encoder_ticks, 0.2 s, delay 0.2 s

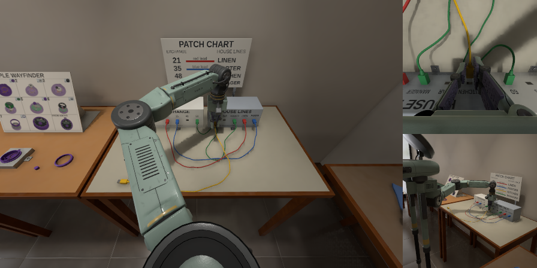R joints -35 99 89 83 -99 -92 -48, 802 -69 68, 0 0 -100, -1 100 0, 15. Torso joints 618. Base. Head 0 45. Camera 238 0 550, 71 0 -70, 0 -100 0
1648,3178,3061,2992,920,998,1496,15,618,0,0,2048,2049,2556

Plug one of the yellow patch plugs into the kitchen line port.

1669,3174,3063,2949,926,994,1519,0,618,0,0,2048,2049,2555
